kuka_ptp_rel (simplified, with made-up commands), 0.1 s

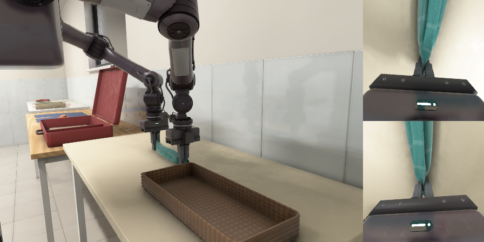R joints 78 6 -118 66 -59 0 63, 492 -29 12, -1 0 -100, 100 0 -1, 6. L joints 74 36 -109 77 -59 -7 42, 499 218 12, 0 0 -100, -100 0 0, 5. Torso joints 858. Base. Camera 55 -784 302, 49 86 -16, 86 -50 -3

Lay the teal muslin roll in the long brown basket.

R: PTP_REL {A1 0.82, A2 0.84, A3 0.49, A4 1.55, A5 -0.66, A6 -0.16, A7 0.41}
R: GRIP(2.3)
L: PTP_REL {A1 0.67, A2 0.45, A3 0.38, A4 1.17, A5 -0.90, A6 -0.13, A7 0.59}
L: GRIP(4.3)
